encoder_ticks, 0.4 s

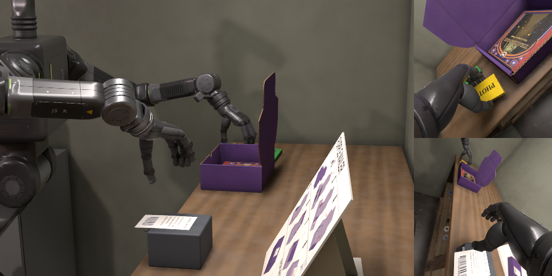R joints 43 96 -47 112 129 -46 -52, 383 -358 1018, 13 17 -98, 60 77 21, 70, tips 15 5 124, 21 89 125, 4 89 125, -12 90 122, -28 92 108. L joints 43 49 -34 85 65 -65 -11, 555 327 898, 0 0 -100, -89 46 0, 53, tips 16 -11 124, 21 -79 126, 4 -79 126, -13 -79 122, -28 -74 110. Torso joints 318. Base. Camera 498 -1721 1398, -2 97 -22, 100 1 -2
2532,3141,1513,3319,3516,1525,1457,70,15,5,124,21,89,125,4,89,125,-12,90,122,-28,92,108,2543,2602,1664,3009,2791,1305,1922,53,16,-11,124,21,-79,126,4,-79,126,-13,-79,122,-28,-74,110,318,0,0,2048

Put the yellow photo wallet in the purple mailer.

2532,3141,1513,3319,3516,1525,1457,70,15,4,124,21,89,125,4,88,125,-12,90,122,-28,92,108,2632,2617,1681,3044,2818,1195,1958,38,16,-30,122,21,-68,124,4,-73,124,-13,-78,121,-28,-74,110,318,0,0,2048
